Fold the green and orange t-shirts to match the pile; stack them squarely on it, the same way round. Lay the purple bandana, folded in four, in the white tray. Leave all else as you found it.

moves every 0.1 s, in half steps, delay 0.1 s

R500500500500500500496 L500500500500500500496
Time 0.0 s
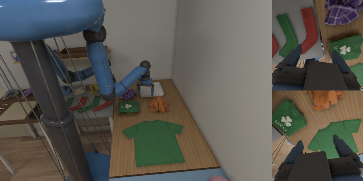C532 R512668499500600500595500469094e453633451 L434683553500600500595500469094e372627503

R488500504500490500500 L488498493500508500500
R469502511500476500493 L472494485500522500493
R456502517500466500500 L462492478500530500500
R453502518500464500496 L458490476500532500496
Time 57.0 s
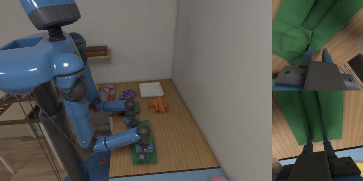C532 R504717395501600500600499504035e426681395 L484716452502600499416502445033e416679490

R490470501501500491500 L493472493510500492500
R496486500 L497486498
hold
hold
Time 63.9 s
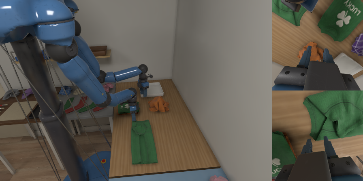C532 R487717484501599489507489401038e450626428 L509683519501600500452500588039e430630504

R500522500
R500520500
R499518502 L500500500
R499518502
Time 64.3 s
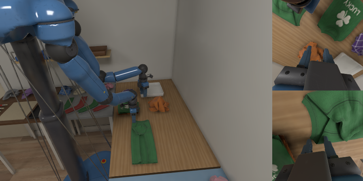C532 R487722484501599489507489401038e451624431 L509683519501600500452500588039e430630504

R500516500
R500510500
hold
hold
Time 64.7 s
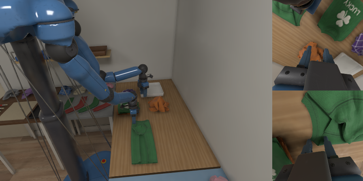C532 R487725485501599490507489401038e453622433 L509683519501600500452500587039e430629504

hold
hold
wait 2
R499504497500500500496
hold
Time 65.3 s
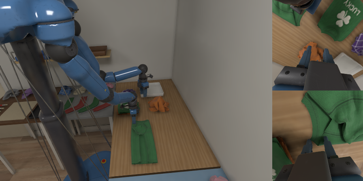C532 R487725485501599490507490401038e453623433 L509683519501600500452500587039e430630504

hold
hold
hold
hold
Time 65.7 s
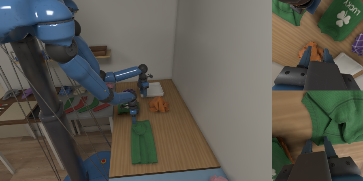C532 R487725485501599490507490401037e452623433 L509683519501600500452500587039e430630504

hold
hold
R499504497499500502497
hold
R499504494497500501496
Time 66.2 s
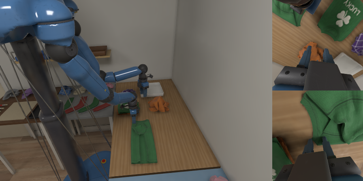C532 R487725485501599490507490401031e453622433 L509683519501600500452500587039e430630504

R500504493
R500504493500500500497
R498504492
R498504492500500500496
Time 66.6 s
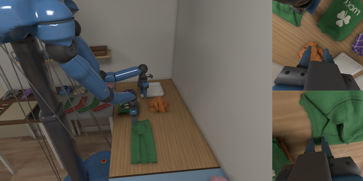C532 R488725484501599490508490401024e452623433 L509683519501600500452500587039e430630504

hold
R500504493499500502497
R500504493
R500504493500500500496
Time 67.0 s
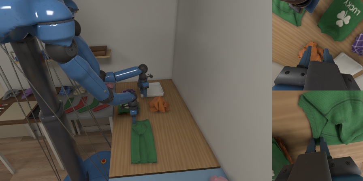C532 R488725483501599490508490401018e452623432 L509683519501600500452500587039e430630504

R498504492
R498504492498500499493
R498504492497500501493
hold
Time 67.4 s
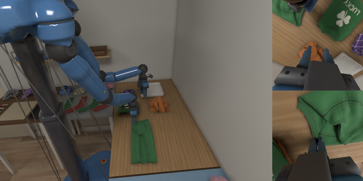C532 R488725483502599490507489401006e452624431 L509683519501600500452500587039e430630504

R498504492
R499504487500500500500
hold
hold
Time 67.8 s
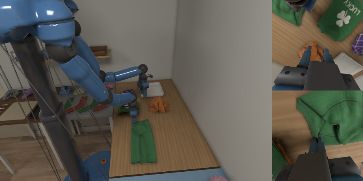C532 R488725482501599490507489401006e451625430 L509683519501600500452500587039e430630504

hold
hold
R498502496503500492500 L502504494497502501500
R498500496507500485500 L503506488497506501500
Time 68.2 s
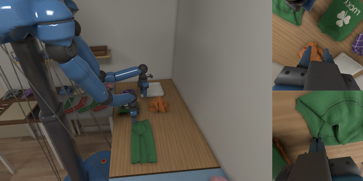C532 R488725481502599490507490401006e450626428 L509683519501600500452500588039e430629504

R498498496506498483500 L503508483498506499500
R498498496507498481500 L504508479498506499500
R497498498509498482500 L502512478497508501500
R498496499507500481495 L502516478498508499500
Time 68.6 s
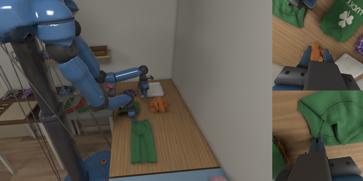C532 R487724481516599496507495400005e444630420 L510685514501600498456502590039e431629503

R500496500507500481500 L504520474498508499500
R500496500507498481500 L504524472497508501500
R500496500509498482500 L503526469497508498500
R502496501509500482500 L505528465497508498500
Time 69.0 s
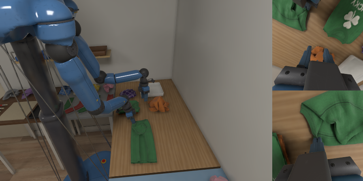C532 R487723481528596501507499400002e440631416 L511689510500600497461503592039e431629502

R503496499507500481500 L504530464497508501500
R502496501507498481500 L504532464498508499500
L504534464497508498500
L505534465497508498500
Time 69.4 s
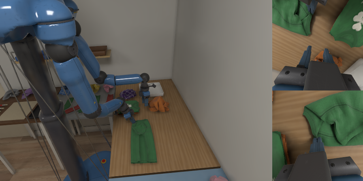C532 R488722481542591508509504400002e436633411 L512697501501600495468505595039e432629500

L504534467498508499500
L503536469497508501500
L503536469496508500500
L504534472497508498503
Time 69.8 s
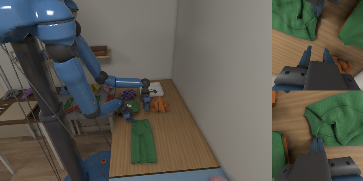C532 R488722481542591508509505400002e436633411 L513705493501600492474508596039e435628498

R500500500 L502532478498508499500
L502532482498508499500
L501530487497508498500
L502526489497506498500
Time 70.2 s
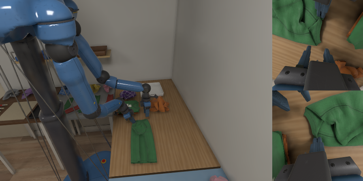C532 R488722481542591508509504400002e436633411 L513712489501600491479509597042e437627497

L500524493498504499500
L499524497
L498522499
L500520500
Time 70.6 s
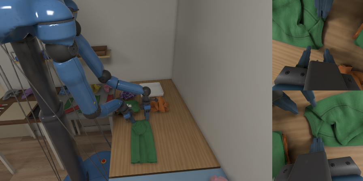C532 R488722481542591508509504400002e436633411 L513718487501599489483511598042e440626497

L501522498
L501522498
L500520500
L498518499
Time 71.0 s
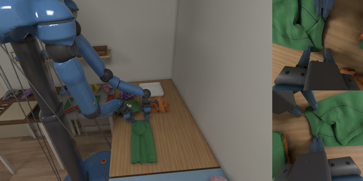C532 R488722481542591508509504400002e436633411 L514723487501599489483511598042e445623497

L500508500
L500504500
hold
hold
